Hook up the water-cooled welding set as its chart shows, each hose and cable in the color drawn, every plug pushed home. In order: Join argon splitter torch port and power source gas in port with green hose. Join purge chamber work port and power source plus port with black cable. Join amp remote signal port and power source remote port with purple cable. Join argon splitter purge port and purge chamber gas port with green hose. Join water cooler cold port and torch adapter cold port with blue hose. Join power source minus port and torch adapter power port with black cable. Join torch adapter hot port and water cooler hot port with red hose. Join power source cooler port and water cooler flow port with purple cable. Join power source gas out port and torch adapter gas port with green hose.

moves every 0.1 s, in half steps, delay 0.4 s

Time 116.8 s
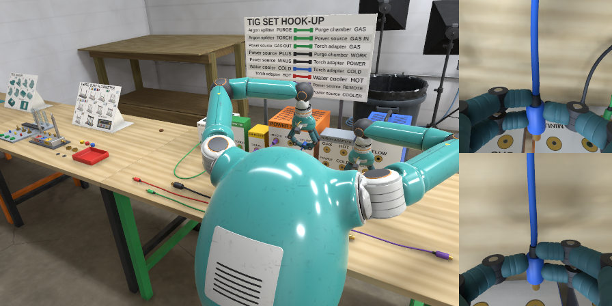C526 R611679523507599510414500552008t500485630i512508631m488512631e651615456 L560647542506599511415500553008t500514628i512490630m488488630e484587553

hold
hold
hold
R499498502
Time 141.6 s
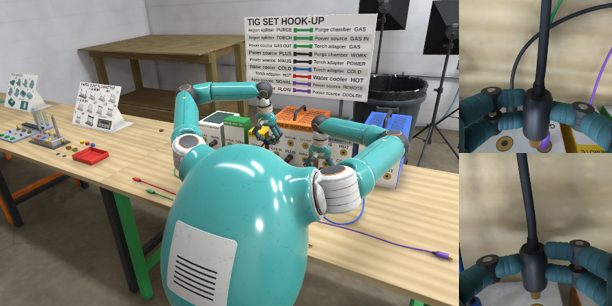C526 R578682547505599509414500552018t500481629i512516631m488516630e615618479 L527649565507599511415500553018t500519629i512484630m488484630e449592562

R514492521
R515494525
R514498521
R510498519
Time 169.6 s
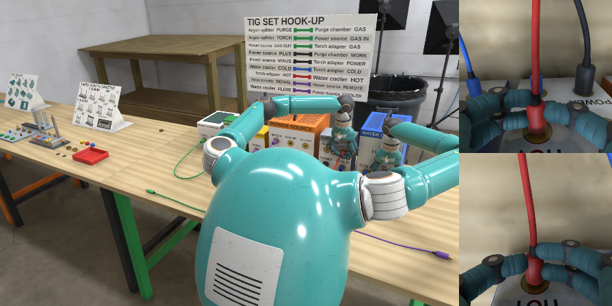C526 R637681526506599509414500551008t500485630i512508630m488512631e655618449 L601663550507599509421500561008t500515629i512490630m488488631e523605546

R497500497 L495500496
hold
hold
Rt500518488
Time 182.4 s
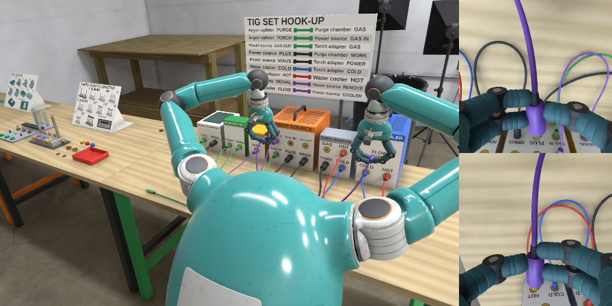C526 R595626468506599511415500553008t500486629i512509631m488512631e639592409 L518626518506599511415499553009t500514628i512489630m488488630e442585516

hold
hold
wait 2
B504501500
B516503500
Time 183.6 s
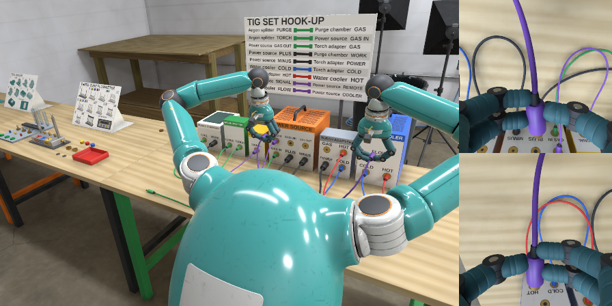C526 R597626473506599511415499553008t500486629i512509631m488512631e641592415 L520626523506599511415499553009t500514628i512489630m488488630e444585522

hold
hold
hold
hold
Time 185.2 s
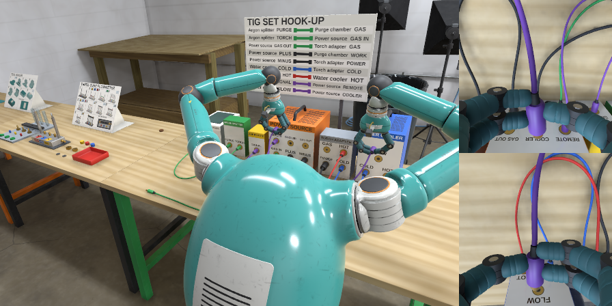C526 R608635498506599510415500552008t500486629i512509631m488512631e647597433 L534632550507599511418500557009t500514628i512489630m488488630e457589540

R524572537 L510590516m500515492
R520568532e497528513 L508582519t500485491i500512493m500514493
R520554532 L509564528t500489494i500510495m500511495
R522532536 L508536538t500488493m500512494
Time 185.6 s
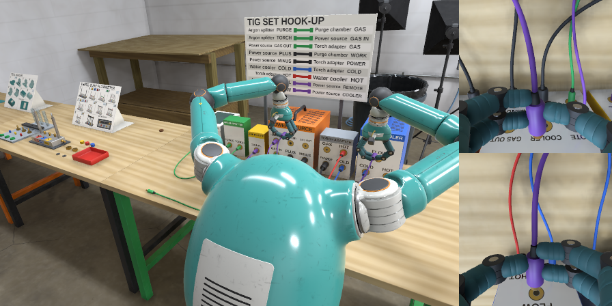C526 R616648510506599510413500550008t500486629i512509631m488512631e646604439 L543645562508599510421500561008t500514628i512490630m488488630e465594544

R521512535 L507516542t500488494
R514502521 L506502528
hold
hold
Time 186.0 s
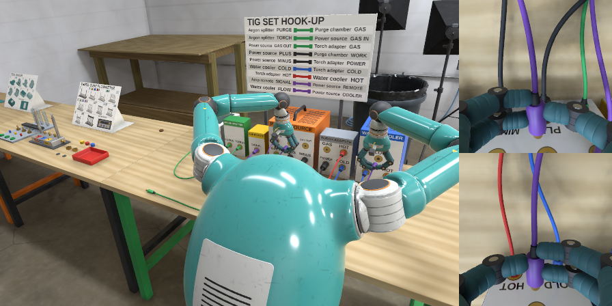C526 R621662518506599510413500550008t500486629i512509631m488512631e646611442 L545662567508599510421500562008t500514628i512490630m488488631e467602546

hold
hold
hold
hold
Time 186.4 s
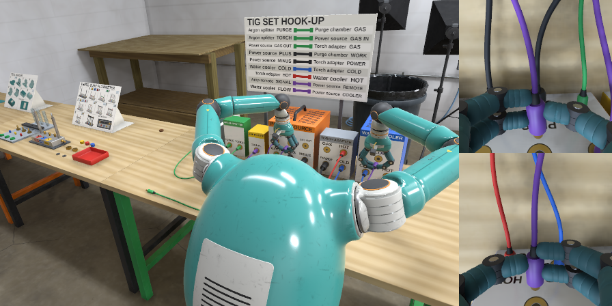C526 R624664523506599510413500550008t500486629i512509631m488512631e644612446 L546664572508599510421500562009t500515629i512490630m488488631e469604546

hold
L498498499
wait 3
R507498513 L508500512
R514496524501500498500 L515500525
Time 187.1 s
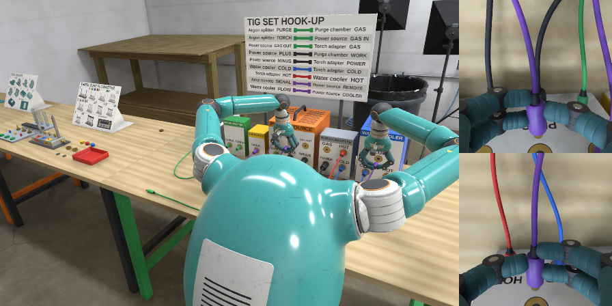C526 R624664522506599511413500550008t500486629i512509631m488512631e644612445 L546664572508599511421500562009t500515629i512490630m488488631e469604546

R515496525 L517500527
R514498521 L514500521
R510498519 L512498517
R512500517 L510498519
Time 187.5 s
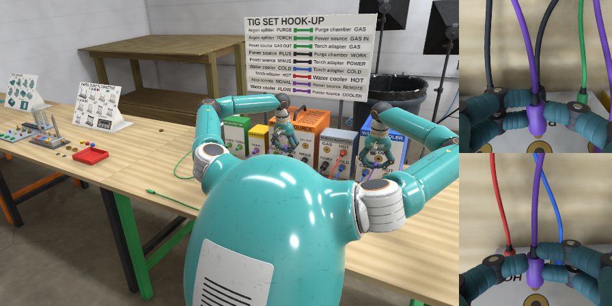C526 R624664524506599511413500550008t500486629i512509631m488512631e644612446 L547664574508599511421500562009t500515629i512490630m488488631e470604547

R510500516 L512500517
R510500516 L510500516
R512498520 L512500520t500487493i500511494
R514500524 L514500524t500485491i500512493m500514493e521498499
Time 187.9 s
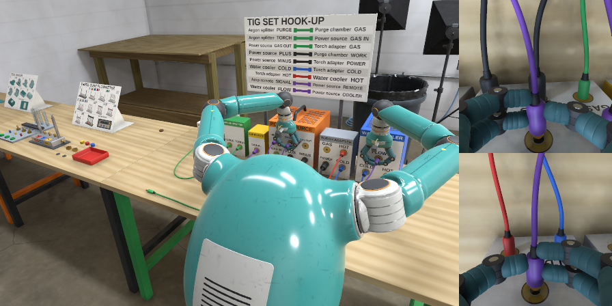C526 R627663529507599511413500550008t500486629i512509631m488512631e642612449 L550664578508599510421500562009t500515629i512490630m488488631e475605547

R514500521503500500500 L514502521t500484490i500514492m500515492e517494498
R508500512 Lt500483489m500516491
R503500505 L505502507
R500500500 L500502500
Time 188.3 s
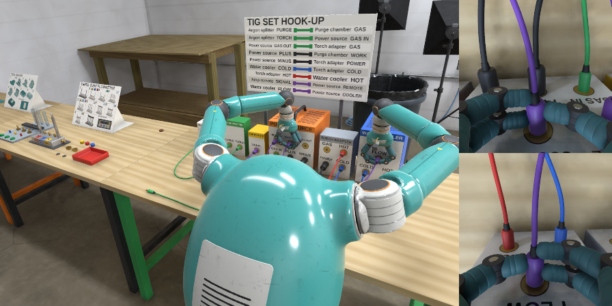C526 R629663531507599511413500550008t500485630i512509631m488512631e640613452 L551663581508599510421500562009t500515629i512490630m488488631e478606547

R498500499 L500502500
L502502501500500500500
L502500501
hold
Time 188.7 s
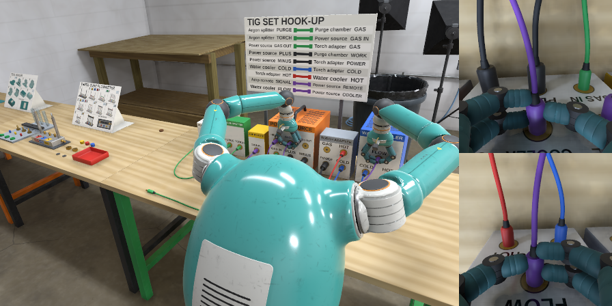C526 R629663532507599512413500550008t500485630i512508631m488512631e640613452 L551663581508599511421500562008t500514629i512490630m488488631e478605547

Rt500518488 Lt500484490m500515491
Rt500512492i500492494m500490494 Lt500489493i500508495m500509494
Rt500500498i500505498m500502498 Lt500501498i500496499m500497498
Rt500491500i500513500m500510500 Lt500509502i500488500m500489500
Rt500489501i500514500m500512500 Lt500511502i500486500m500488500
Rt500489501i500513501m500511501 Lt500511503i500487501m500489501
Rt500495500i500506500m500505500 Lt500505501i500494501m500495501
Rt500499500m500501500 Lt500501499i500499500m500499500
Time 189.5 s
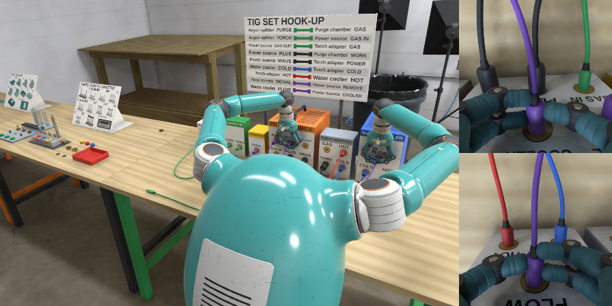C526 R629663532507599512413500550009t500485629i512509631m488513630e640612452 L551664581508599511421500562010t500515628i512489630m488487630e478604547

Rt500501500 Lt500499499i500501500
hold
R498496499 L498496499t500499500
R495476493 L495476493
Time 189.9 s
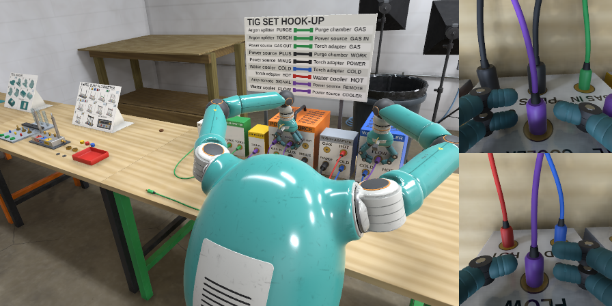C526 R629663532507599512413500550033t500474630i512524631m488524631e640612451 L552664581508599511421500562033t500526631i512475630m488476631e478605547

R491454485500502500500 L490456487
R485454477500510500500 L474454481500490500500
R480468474500520500500e507476485 L457466483499478502500
R477482471499528502500 L446478484500472500500
R474490469499534502500 L439488486500468500500
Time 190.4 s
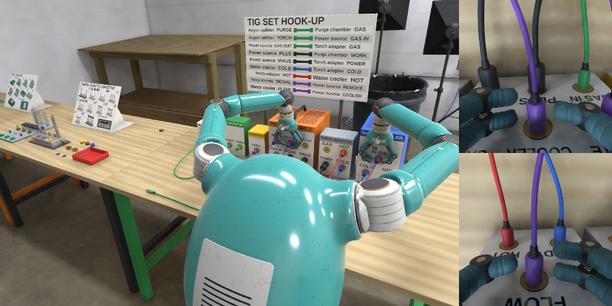C526 R629661531507599512413500550032t500475630i512524630m488524630e640612451 L551662581508599511421500562032t500525630i512476630m488476631e477604547

R471490469499536502500 L436490487500464500500
R472492467499536502500 L436492487497464500500e446486487
R471492466500538500500 L436492487497464500500e446484484
R471494466500538500500 L436492490499464502500
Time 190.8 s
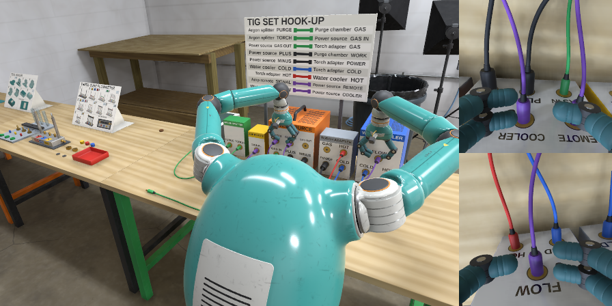C526 R625654526508599511421500561032t500475630i512524630m488524630e642607448 L543654577507599512414500551032t500525630i512476630m488476631e469600546

R470492468499536502500 L435492494500464500500
R471494469499536502500 L434494495500464500500
R471494472499538502500 L434494498499466502500
R473494470499538502500 L436494500499466502500
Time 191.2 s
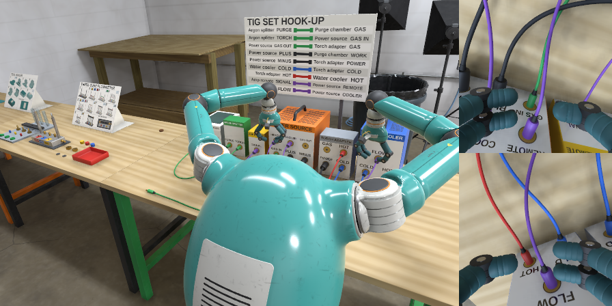C526 R619652518511599509440499580032t500475630i512524630m488524630e643605446 L529652574504599513403500526032t500525630i512476630m488476631e456597543

R471494472499536502500 L436494500500464500500
R471494472500536500500 L434494498500464500500
R471494472500536500500 L433496500498464499500
R471494469499536502500e496488502 L435496501497466500500
